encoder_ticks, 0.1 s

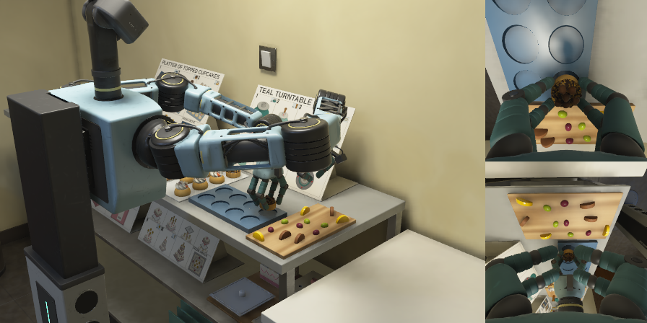R joints 107 61 -106 101 111 -78 -144, 480 -238 166, 0 28 -96, -100 -1 0, 18, tips 19 -17 109, 19 17 109, -19 17 109, -19 -17 109. L joints 91 -7 -107 63 -81 75 70, 471 -95 51, 0 0 -100, 100 1 0, 33, tips 19 25 131, 19 -25 131, -19 -24 131, -19 24 131. Torso joints 709. Base. Camera -552 -1180 774, 60 70 -37, 76 -65 -1
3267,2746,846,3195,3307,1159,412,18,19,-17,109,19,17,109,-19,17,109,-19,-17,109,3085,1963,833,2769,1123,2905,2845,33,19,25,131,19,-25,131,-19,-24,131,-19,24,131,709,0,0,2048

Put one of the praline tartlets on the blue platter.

3267,2746,846,3195,3307,1159,411,19,19,-17,109,19,18,109,-19,18,109,-19,-18,109,3074,1956,827,2758,1118,2897,2843,19,19,24,131,19,-22,131,-19,-22,130,-19,23,131,709,0,0,2048
